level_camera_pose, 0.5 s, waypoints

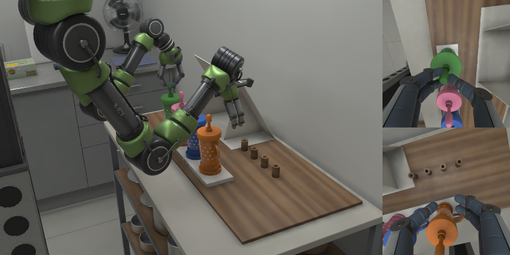R 118 584 1273, 20 98 6, 24 1 -97, 32, tips 0 -25 145, 12 24 146, -12 24 147. L -102 571 1596, -5 100 -2, 97 5 23, 5, tips 0 11 145, 12 -13 146, -12 -10 146. Base. Camera 1698, -2 43 90, 100 4 0
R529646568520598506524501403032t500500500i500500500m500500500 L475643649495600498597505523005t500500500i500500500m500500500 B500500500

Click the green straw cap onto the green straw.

R539648557520598505524501403056t500488501i500512501m500512500 L474643649495600498597505523015t500505500i500495500m500495500
